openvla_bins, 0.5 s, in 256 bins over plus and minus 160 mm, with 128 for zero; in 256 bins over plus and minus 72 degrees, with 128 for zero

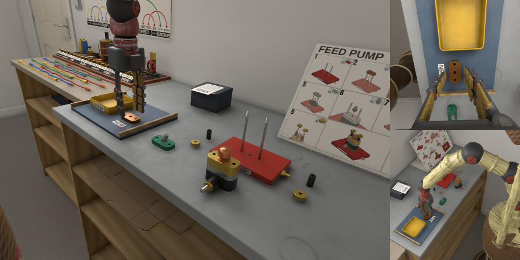R -200 -70 743, -6 89 45, 66 -30 68, 49. Camera 1194, 6 -89 -45

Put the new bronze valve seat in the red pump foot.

127 136 132 128 128 128 94
